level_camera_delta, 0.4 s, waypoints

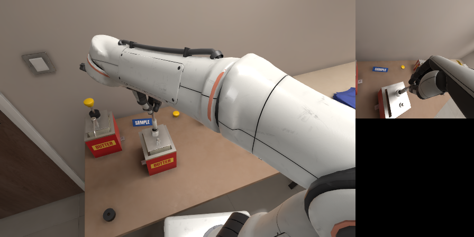R -93 435 458, 0 100 1, 44 -1 90, 0, tips 21 56 177, 33 77 178, 9 74 178, -14 60 82, -30 58 74. Base. Head -4 47. Camera 1565, 0 73 68, 100 0 0

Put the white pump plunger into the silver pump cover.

R496517501t500505498i499497499m500498499r499500500l501500500 B500500500
